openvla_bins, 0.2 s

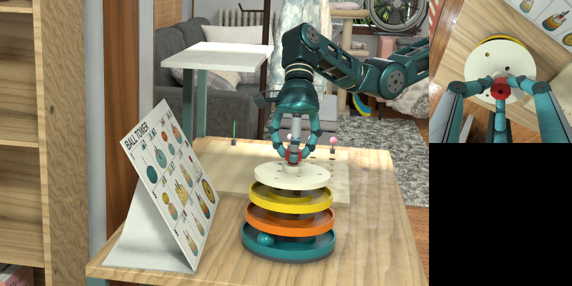R 170 22 1338, -4 96 27, 11 -27 96, 29, tips 0 -23 152, 20 11 152, -20 12 152. Base. Camera 585, 3 -96 -27

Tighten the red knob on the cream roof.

128 128 128 126 205 148 26 128 123 130 135 132 132 121 132 131 128 128 128
